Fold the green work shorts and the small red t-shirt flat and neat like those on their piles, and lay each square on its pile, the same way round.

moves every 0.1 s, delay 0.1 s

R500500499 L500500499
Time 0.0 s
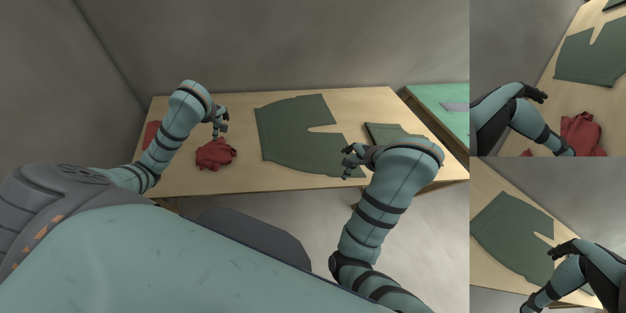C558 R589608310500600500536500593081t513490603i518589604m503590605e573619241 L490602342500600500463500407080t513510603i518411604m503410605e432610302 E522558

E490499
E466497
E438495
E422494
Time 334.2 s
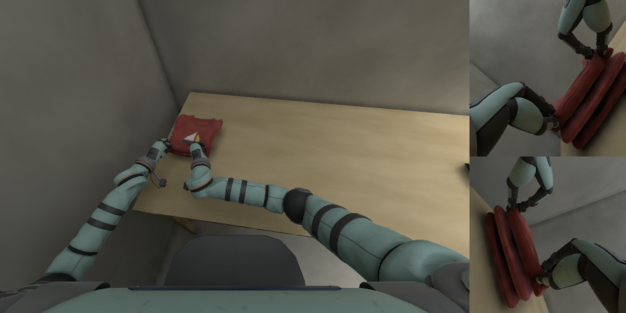C556 R469627346510570571459438567000t513531605i518544606m502543608e547606282 L436627349510569571471570435000t513470605i518457606m504457606e401613233 E500550

Rt500494499i500510499m501512499 Lt500506500i499490499m500489499
Rt499491499i499511499m503512498 Lt500508500i499488499m501488499
Rt499489500i499511499m502511499 Lt500510500i500489499m501489500
Rt500494500i500505500m501504499 L501500499t500505500i500494500m500496500
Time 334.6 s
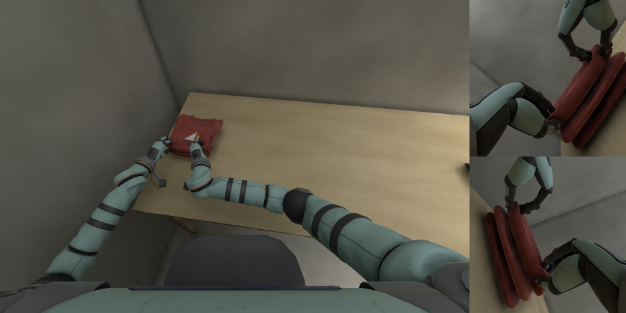C556 R469627346510570571459438567015t513526604i518554605m503554606e547606282 L435627349510569571471570435015t513475604i518447605m503446605e401613233 E500550

Rt500498500i500501500 Lt500501500i500499500
Rt500502500i500501500
Rt500506500i500499500m500499500 Lt500498500i500500501
Rt501511498i500496499m500498499 Lt500494499i500502500m500501500
Rt501513496i500493498m500496498 Lt501491498i500505499m500502500
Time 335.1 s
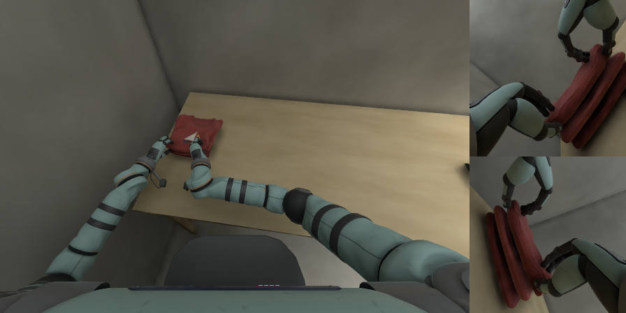C556 R469627346510570571459438567018t513526604i518557605m504556605e547606282 L436627349510569571471570435020t513476604i518443606m503444605e401613233 E500550

Rt501509497m500497499 Lt501493499i500504499
Rt500501500i500499500m500499500 Lt500498500
Rt500497502i500502501
Rt500496502m500501501 Lt500502500i500499500
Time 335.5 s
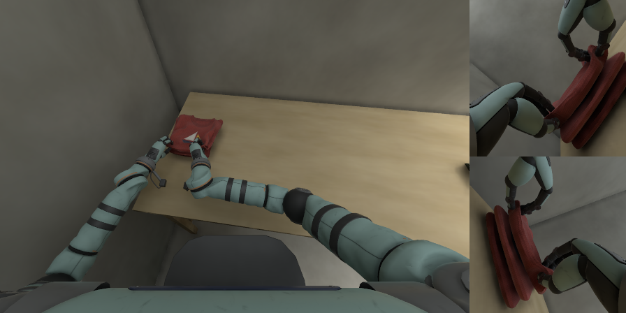C556 R469627346510570571459438567007t513533602i518552604m504554604e547606282 L436627349510569571471570435011t513470603i518447605m503445605e401613233 E500550

Rt500497501i500502501m500500501 Lt500502500
Rt500498501
Rt500498500 Lt500501501
Lt500501501
Rt500499500 L500500498i500499500
R500500495t500497501i500501500m500501500 L500500495t500502500i500498500m500499500
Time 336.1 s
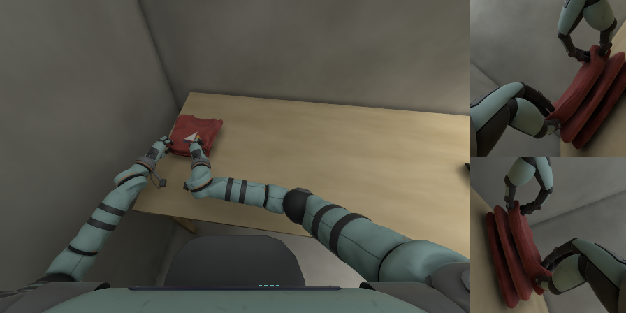C556 R469627346510570571459438567013t513529604i518555605m504554605e547606282 L436627348510569571471570435014t513473604i518446605m503445605e401613233 E500550

R499500490t500493501i500503500m500504500 L500499491t500506500i500496500m500497500
R499500485499500501500t500491500i500505500m500506500 L499499486499501500500t500508500i500495500m500495500
R499499483t500493500 L498500483498500501500
R498499483499500500500e501501499 L498499484498500501500
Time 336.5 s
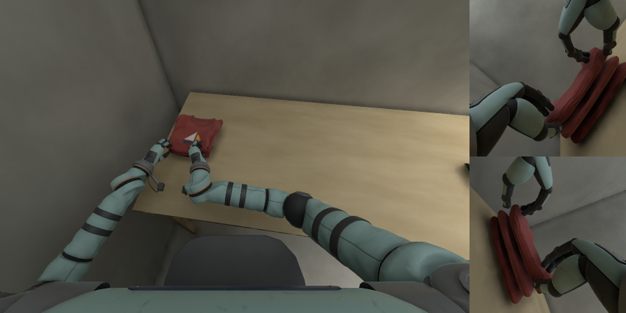C556 R468627342510570570459438567024t513522604i518558605m504558605e547607280 L435627344510570570470570435024t513479604i518442605m503442605e400612230 E500550

R498498484498500500500e501498503 L499498485498500500500
R499496487495500501500e501500500 L500495488495500500500
R500492488492500501500 L501492490493500501500
R502487490490500501500 L502488491491500502500
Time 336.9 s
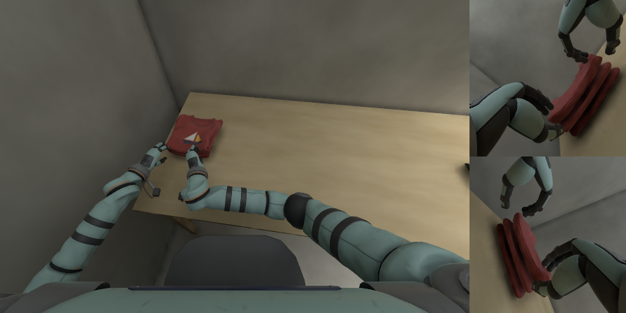C556 R467626335509574566459442571027t513520604i518560605m504560605e547608279 L434626338509575566470565430028t513481604i518441605m503440605e398610225 E500550

R504484492490500501500e501499502 L503484493490500501500
R505484496490500501500e502495508 L504483496490500501500
R505484499490500501500e501495506 L504484500490500502500
R506484501490500502500 L505485502490500502500
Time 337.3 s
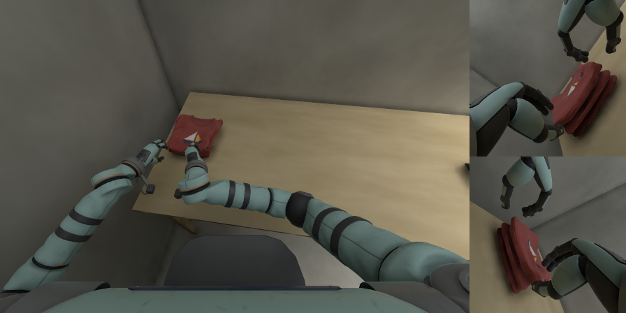C556 R469619332508584554460453579028t513520604i518560605m504560605e548608280 L435619335507584554469553421028t513481604i518441605m503440605e392606228 E500550

R507485502491500502500 L505485502490501501500
R509486503491500501500e500496506 L506485504490501501500e492490526
R510485504490500501500e502492511 L507485506490500501500e495491529
R511485506490500501500e501493509 L507485508490500502500
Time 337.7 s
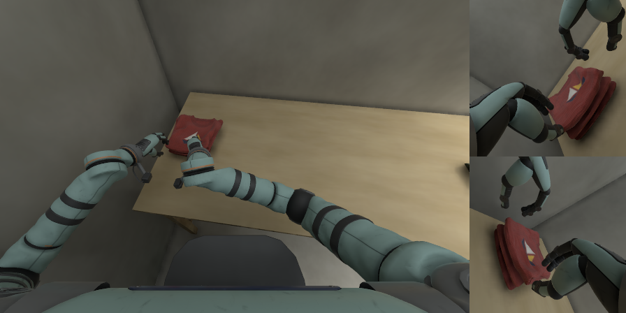C556 R472613333505591540461465585028t513520604i518560605m504560605e548606282 L438613337506591540467540414028t513481604i518441605m503440605e388601239 E500550

R511485508491500501500 L507485510490500502500
R511486509491501501500 L507485511491500501500
R495506496503500499500 L499501500500500500500
hold
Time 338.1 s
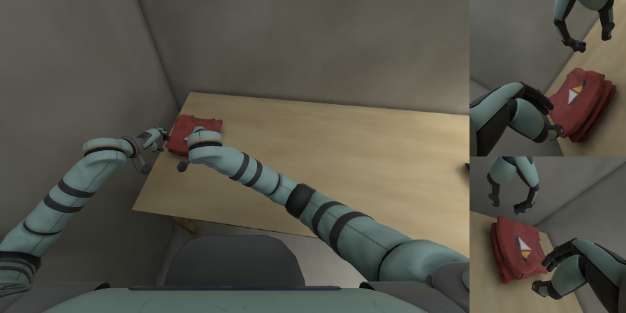C556 R475607336504596529462475589028t513520604i518560605m504560605e547604284 L439610338505594534467534412028t513481604i518441605m503440605e386598246 E500550

R498504496503500500500
hold
hold
Le505506499
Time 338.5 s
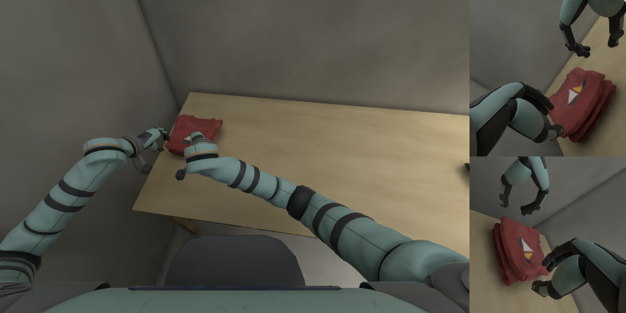C556 R474610334505594534461470587028t513520604i518560605m504560605e548605283 L439610338505594534467534412028t513481604i518441605m503440605e386598246 E500550

Le515518497
L501500499e524525496
Le529527496
Le531525497
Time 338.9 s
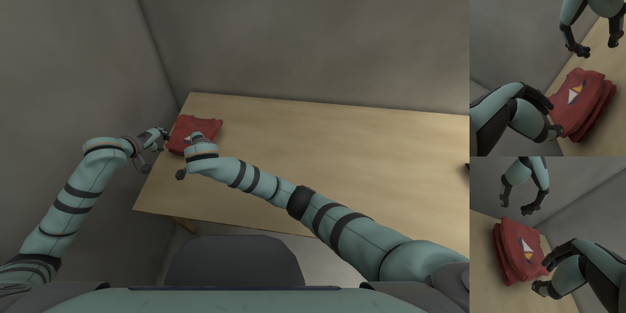C556 R474610334505594534461470587028t513520604i518560605m504560605e548605283 L439610338505594534467534412028t513481604i518441605m503440605e392605245 E500550

Le522516499
hold
L500500499
hold
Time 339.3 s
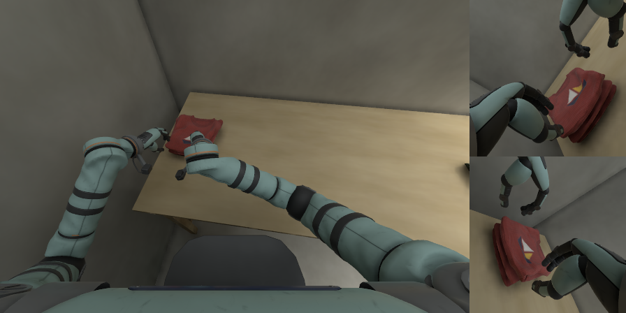C556 R474610334505594534461470587028t513520604i518560605m504560605e548605283 L439611338505594534467534412028t513481604i518441605m503440605e401612244 E500550

hold
R508500504499501503500t500497500i500502500m500502500
R516500509498502506500t500491500i500508500m500508500
R523500515498504509500t500488500i500512500m500511500e522502503
R528501520497505511500m500509500e530498507
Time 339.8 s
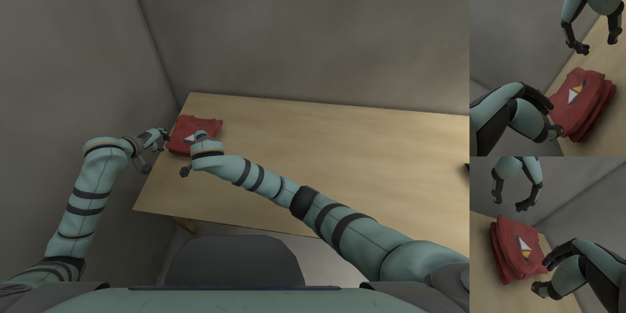C556 R477610336501595532464470588033t513517604i518562605m504562605e551606283 L439611338505594534467534412028t513481604i518441605m503440605e401612244 E500550

R530502524496506512500i500505500e531497506
R528502527496506513500e527497503
R523503528497506513500e521497503
R518504530497506512500
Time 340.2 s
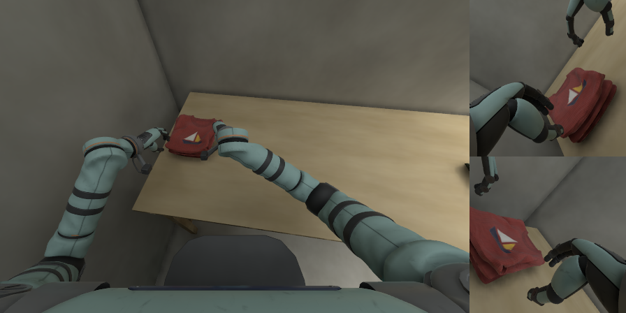C556 R489611347486595527477470593051t513508604i518571605m504571605e564605286 L439610338505594534467534412028t513481604i518441605m503440605e401612244 E500550

R513506531496506510500
R511508532496505508500
R510512533496505507500
R510514534496505507500
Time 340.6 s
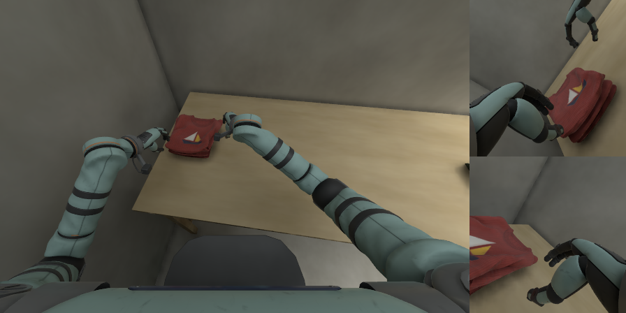C556 R495613361473594523490473596052t513507604i518572605m504571605e567602288 L439610338505594534467534412028t513481604i518441605m503440605e401612244 E500550

R508515532497505507500
R507515529497505506500
R505513524498503504500
R503509517499502503500e496490508
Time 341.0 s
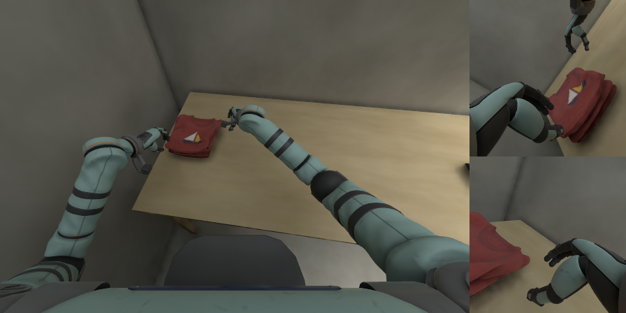C556 R498620376465592520500479598052t513507604i518572605m504571605e565598292 L439610338505594534467534412028t513481604i518441605m503440605e401612244 E500550

R502505508
R501502502500501501500
hold
hold
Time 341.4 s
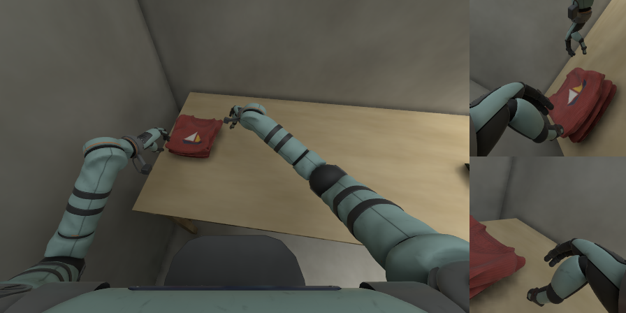C556 R499623381463591519503480598052t513507604i518572605m504571605e564595294 L439611338505594534467534412028t513481604i518441605m503440605e401612244 E500550

hold
hold
R499500499
hold
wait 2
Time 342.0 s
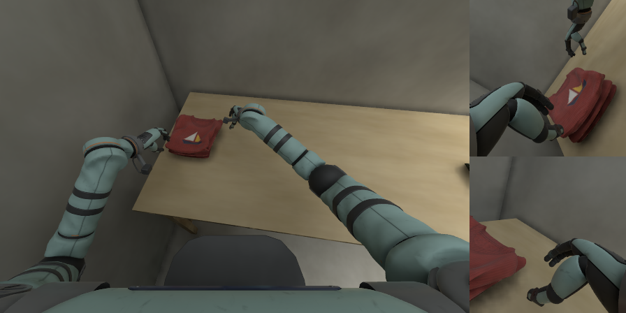C556 R498623381463591519503480598052t513507604i518572605m504571605e564595294 L439611338505594534467534412028t513481604i518441605m503440605e401612244 E500550

R500503499500500499500
R500506500
R499508501499501498500
R498509501499502498500
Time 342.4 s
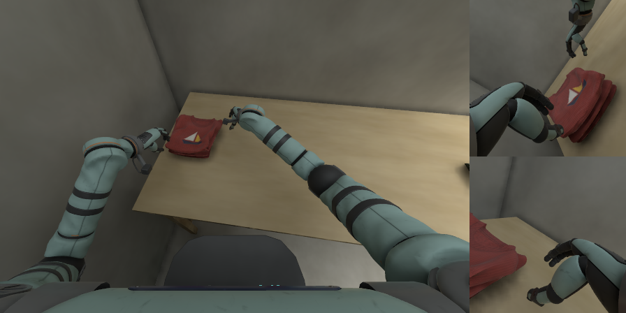C556 R498625381464591519503481598052t513507604i518572605m504571605e563595294 L439611338505594534467534412028t513481604i518441605m503440605e401612244 E500550

R497510501499502498500
R495510501499502497500
R494510501499502497500
R494509501499502498500
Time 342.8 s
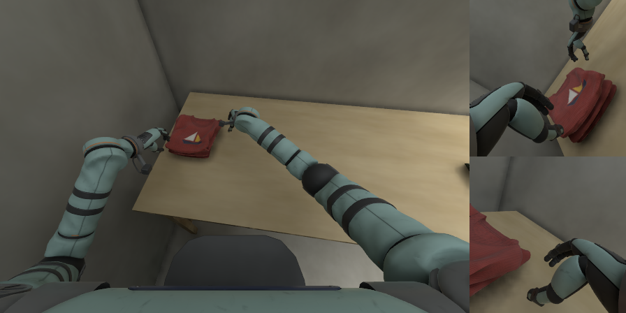C556 R497629382468593518505482598052t513507604i518572605m504571605e559595295 L439611338505594534467534412028t513481604i518441605m503440605e401612244 E500550

R494508501499502498500
R494507501500502498500
R491507500500501499500
R490506500
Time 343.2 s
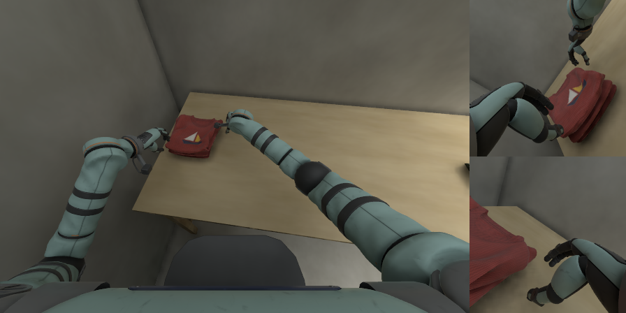C556 R494633383471594518507483598052t513507604i518572605m504571605e554593295 L439611338505594534467534412028t513481604i518441605m503440605e401612244 E500550

R489503500
R490500501
R489500501
R489499501
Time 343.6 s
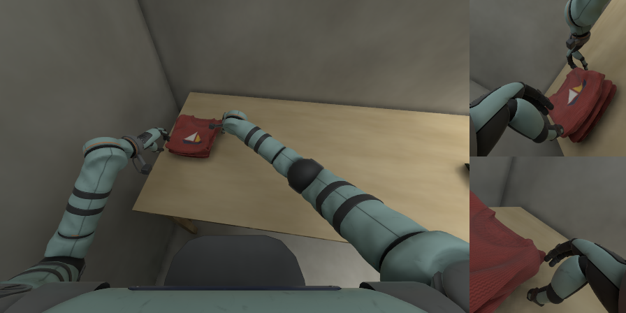C556 R489634384472594518507484598052t513507604i518572605m504571605e548591296 L439611338505594534467534412028t513481604i518441605m503440605e401612244 E500550

R489498500
R489498500
R489496501501500502500
R491495501501500503500e495492504
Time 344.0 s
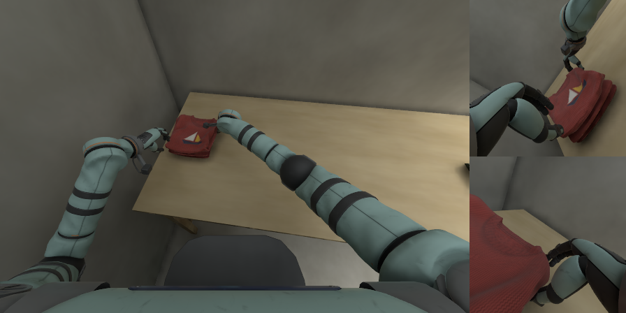C556 R483634384471594518507483598052t513507604i518572605m504571605e543588297 L439611338505594534467534412028t513481604i518441605m503440605e401612244 E500550

R491494500e497491505
R493494500500500502500e497493504
R494494500e497494503
R496495500500500502500e498495502
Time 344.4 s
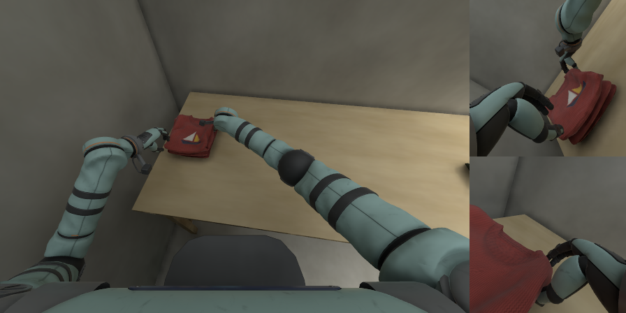C556 R479631385468593519508483598052t512507604i518572605m504571605e541584298 L439610338505594534467534412028t513481604i518441605m503440605e401612244 E500550

Re499497501
hold
hold
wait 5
R504501498
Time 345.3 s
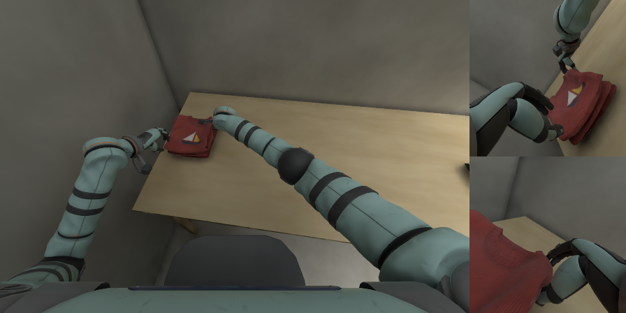C556 R479630385467592518508483598052t512507604i518572605m504571605e540583299 L439610338505594534467534412028t513481604i518441605m503440605e401612244 E500550

R509501497
R514501497
R517501497
R519500497501499499500
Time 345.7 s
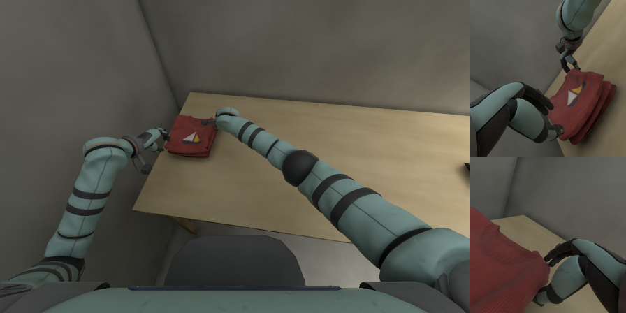C556 R482631384467593519508483598052t513507604i518572605m504571605e545586299 L439611338505594534467534412028t513481604i518441605m503440605e401612244 E500550

R520498496501497499500
R519494494501496499500
R518491493501495498500
R517489492501494497500
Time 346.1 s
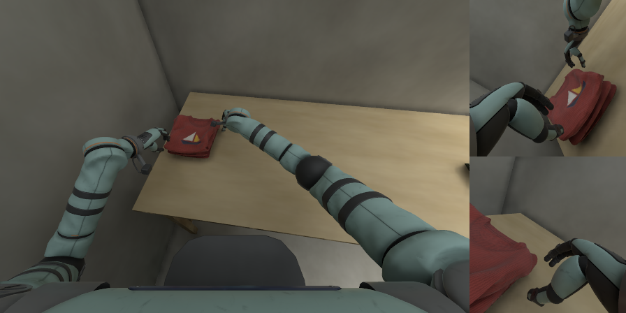C556 R490630383468593519504482598052t513507604i518572605m504571605e555590298 L439610338505594534467534412028t513481604i518441605m503440605e401612244 E500550

R516488491502493497500e526500501
R513487491502491495500
R511488490501490494500
R509487489501490494500
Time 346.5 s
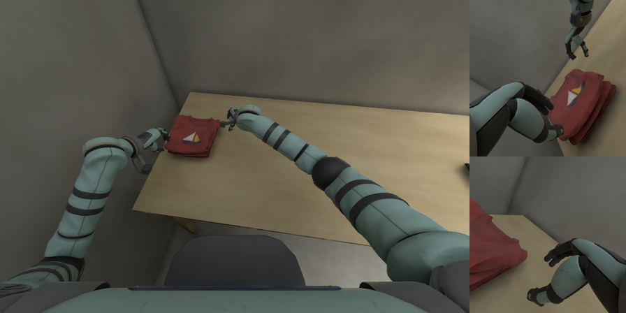C556 R497624379471594518492479597052t513507604i518572605m504571605e566591298 L439610338505594534467534412028t513481604i518441605m503440605e401612244 E500550

R508487489502490494500
R506489491501492494500
R503492493500494496500
R501495496
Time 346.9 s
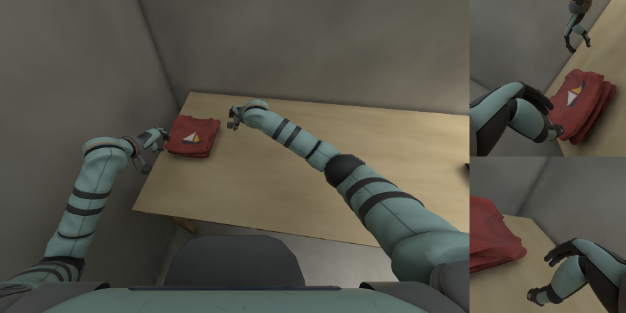C556 R501619375478596516477479595052t513507604i518572605m504571605e573588298 L439610338505594534467534412028t513481604i518441605m503440605e401612244 E500550

hold
hold
hold
Lt504498500i500496501m500499500
Lt524487498i501482501m500489503
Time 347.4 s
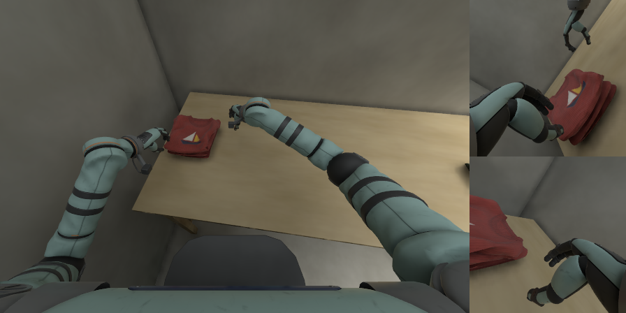C556 R501618374479596515474479594052t513507604i518572605m504571605e574587299 L439610338505594534467534412028t513481604i518440605m503440605e401612244 E500550

Lt540470488i503459492m500467502
Lt539455474i504452483m500450494
Lt517448464i504460478m501449482
Lt496458468m501464479
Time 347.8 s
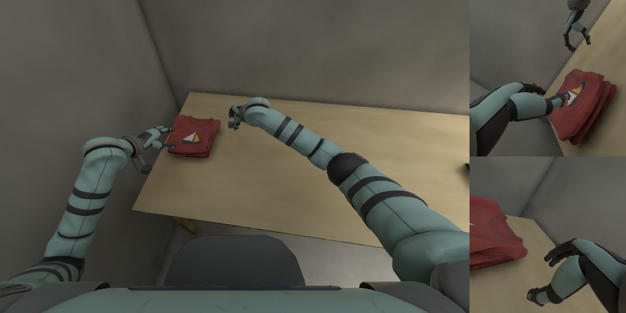C556 R501618374479596515474479594052t513507604i518572605m504571605e574587299 L439610338505594534467534412037t558447589i521395596m503399605e401612244 E500550

Lt488475481i501491491
Lt490490493i500496495m500491492
Lt494496498
Rt504502501i500503500m500501500
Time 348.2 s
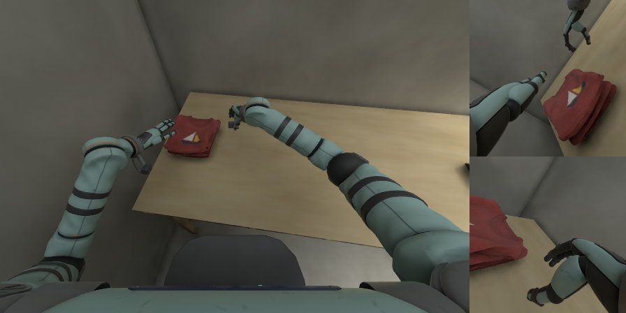C556 R501618374479596515474479594052t513507604i518572605m504571605e574587299 L439610338505594534467534412025t549414563i522381582m504371586e401612244 E500550

Rt526516499i501514498m500510501 Lm500500499
Rt543536488i502530491m500524501 Lm500501500
Rt541554473i504539482m500542492 Lm500500499
Rt516561462i503531482m500541484 Lm500499500
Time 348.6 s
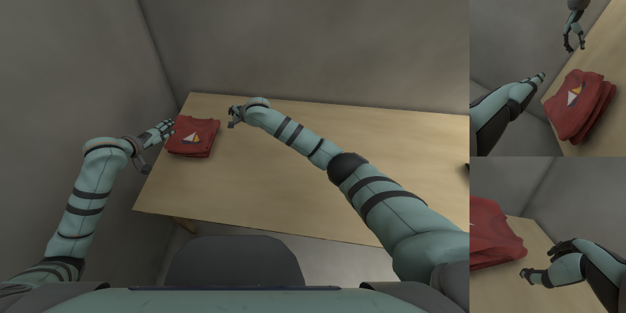C556 R501618374479596515474479594049t547529600i519593601m504589607e574587299 L439610338505594534467534412025t547413563i522380581m504372586e401612244 E500550

Rt492550466m500531481
Rt485529480i501508493
Rt490511493i501505495m500508493
Rt493503500m500503497
